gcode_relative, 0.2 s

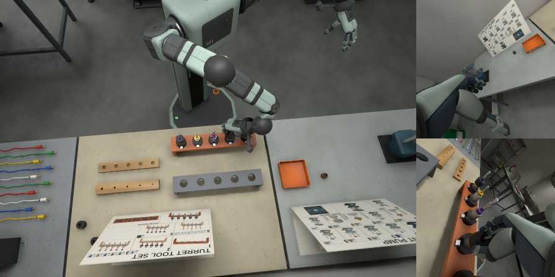R 436 -156 151, 0 0 -100, -91 -42 0, 28, tips 12 19 104, 20 59 105, 5 60 105, -9 36 46. L 429 346 354, 0 0 -100, -100 0 0, 81, tips 13 10 103, 18 -89 104, 3 -89 105, -11 -90 102. Base. Camera 664 -446 1087, -27 20 -94, 60 80 0

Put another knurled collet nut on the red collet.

T1 G91 G1 X0.7 Y-0.3 Z0.6 A-0.3 B-0.2 C1.9 S29.1
T1 M100 (thumb) 0.0 -5.0 1.0
T1 M100 (index) -0.4 3.0 0.9
T1 M100 (middle) 0.0 3.0 1.0
T2 G91 G1 X-0.1 Y-0.3 Z0.1
